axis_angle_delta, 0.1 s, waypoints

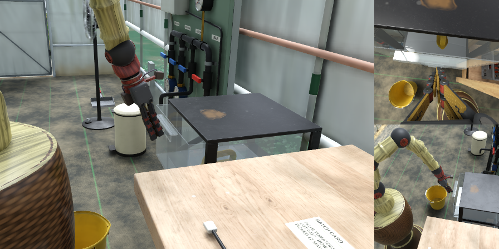R 574 -80 842, 28 -24 -93, -59 -81 4, 0. Camera -317 -603 1282, 84 39 -37, 43 -90 4

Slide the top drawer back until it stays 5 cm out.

position: -1.8 1.8 1.3; rotation: -0.84 -0.51 -0.16 0.7; gripper: 4.0
